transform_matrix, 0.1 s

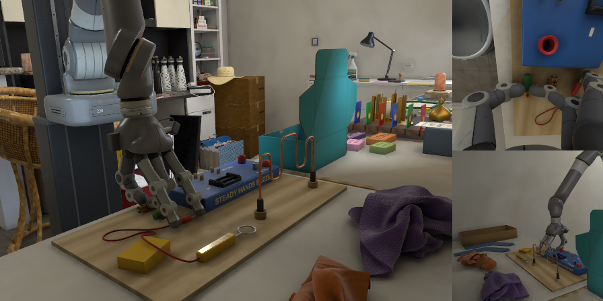R 561 -145 818, 5 0 -100, 99 11 5, 6, tips 0 -17 158, 30 109 169, 0 13 160, -30 108 169. Base. Camera 1173 -512 1098, -70 67 -25, 69 72 -3
matrix: -0.110 0.993 0.051 0.561 0.994 0.111 0.002 -0.145 -0.004 0.051 -0.999 0.818; gripper: 0.006; thumb: 0.000 -0.017 0.158; index: 0.030 0.109 0.169; middle: 0.000 0.013 0.160; ring: -0.030 0.108 0.169
base: 0.000 0.000 0.000

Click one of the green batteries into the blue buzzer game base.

matrix: -0.110 0.993 0.051 0.561 0.994 0.111 0.002 -0.145 -0.004 0.051 -0.999 0.822; gripper: 0.000; thumb: 0.000 -0.012 0.155; index: 0.030 0.101 0.174; middle: 0.000 0.003 0.155; ring: -0.030 0.101 0.174
